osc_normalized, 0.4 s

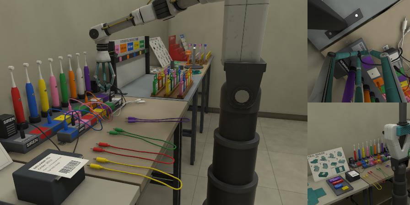R 668 -495 63, 0 0 -100, -49 87 0, 7, tips 0 -9 197, 9 6 198, -8 5 198. Base. Camera 46 644 391, 28 -91 -31, -96 -29 -1

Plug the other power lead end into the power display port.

[-0.011, 0.016, -0.009, 0.000, 0.000, 0.000, 0.83, 0.000, 0.008, -0.006, -0.020, -0.007, -0.014, 0.026, -0.002, -0.014, 0.000, 0.000, 0.000]
